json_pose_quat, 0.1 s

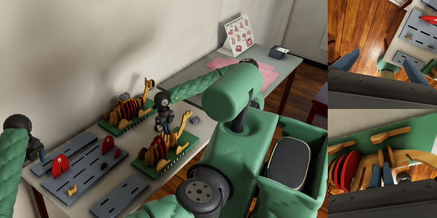R 504 -411 134, -21 3 -98, -18 -98 1, 7. L 719 306 383, 0 0 -100, 0 -100 0, 110. Base. Camera -80 812 1296, 36 -72 -59, -88 -47 4
{"right": {"position": [0.504, -0.411, 0.134], "rotation": [0.007, -0.990, 0.092, 0.105], "gripper": 0.007}, "left": {"position": [0.719, 0.306, 0.383], "rotation": [0.001, -1.000, 0.000, 0.001], "gripper": 0.110}, "base": [0.000, 0.000, 0.000]}

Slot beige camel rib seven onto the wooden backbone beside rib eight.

{"right": {"position": [0.504, -0.411, 0.113], "rotation": [0.007, -0.990, 0.092, 0.104], "gripper": 0.000}, "left": {"position": [0.718, 0.306, 0.383]}}
